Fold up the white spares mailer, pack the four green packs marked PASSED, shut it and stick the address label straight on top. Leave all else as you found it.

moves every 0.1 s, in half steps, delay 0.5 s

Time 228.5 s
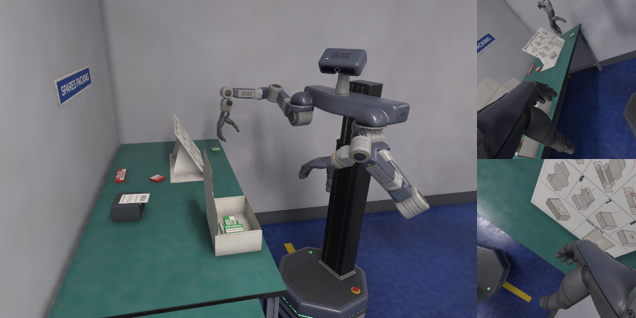C522 R493640682554584501418554481078t515500624i521594625m504594625r488594622l472595607e558586716 L581635523485598515569521431091t515506625i521400625m504400625r487399621l472401605e660643497

R466520575513556525500e508502503
R467520574515556524500e499492498
R467520574515554524500e491490495
R467518574515554524500e482500495
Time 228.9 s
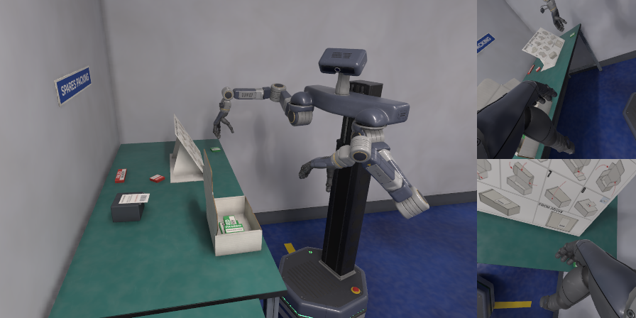C522 R484644699540591490412542524078t515500624i521594625m504594625r488594622l472595607e562586717 L581635523485598515569521431091t515506625i521400625m504400625r487399621l472401605e660643497

R467520572515556524500e475506494
R466522570515556524500e465514491
R468520565514552522500e463518490
R481510541508532514500e473512493
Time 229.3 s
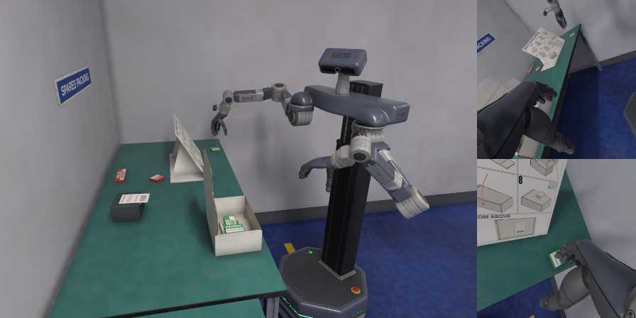C522 R475649716519597488426522563078t515500624i521594625m504594625r488594622l472595607e564585717 L581635523485598515569521431091t515506625i521400625m504400625r487399621l472401605e660643497

R495502513
hold
hold
hold
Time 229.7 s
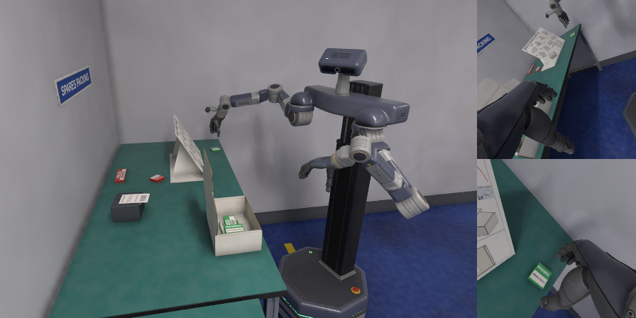C522 R467654732498600495456504590078t515500624i521594625m504594625r488594622l472595607e559586716 L581635523485598515569521431091t515506625i521400625m504400625r487399621l472401605e660643497

hold
R501498497
R503498497
hold
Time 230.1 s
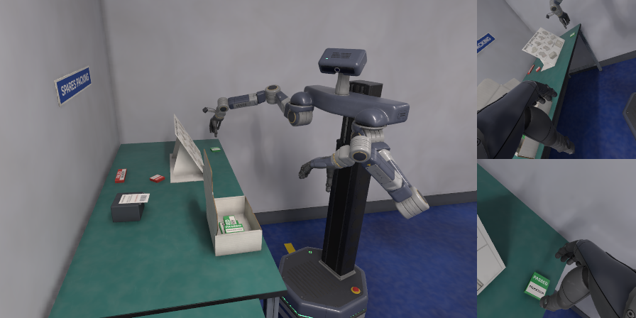C522 R465655736494600497465500594078t515500624i521594625m504594625r488594622l472595607e556588715 L581635523485598515569521431091t515506625i521400625m504400625r487399621l472401605e660643497

hold
hold
R500542500
R499586498
R499600498e482552499
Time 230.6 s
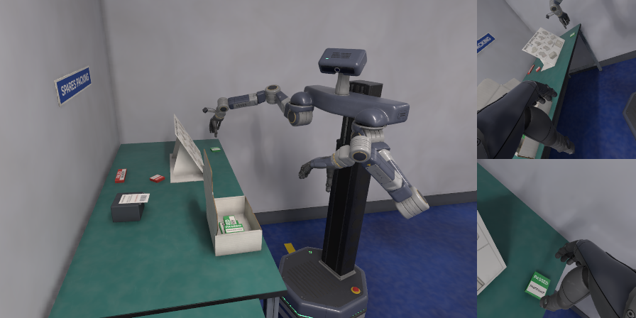C522 R465655735494600498464500593078t515500624i521594625m504594625r488594622l472595607e556588715 L581635523485598515569521431091t515506625i521400625m504400625r487399621l472401605e660643497

R500586500e483542497
R502568499e488536497
R504548498e495528498
R504524500e495514498
R502506499
